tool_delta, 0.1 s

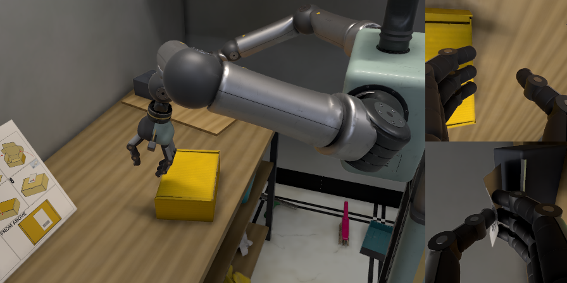R -186 658 1576, -77 34 54, 28 94 -20, 0, tips 0 -10 145, 23 5 146, 0 5 147, -23 3 146. L -179 648 915, -25 97 3, -96 -26 10, 45, tips 0 33 145, 23 -30 147, 0 -30 147, -23 -30 146. Base. Camera 799, -1 54 84, 100 2 0

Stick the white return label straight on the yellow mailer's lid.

R499490490500500500500t500502499i500499500m500497499r500500500 L500501500500500500501t500500500i500501500m500500500r500500500 B500500500
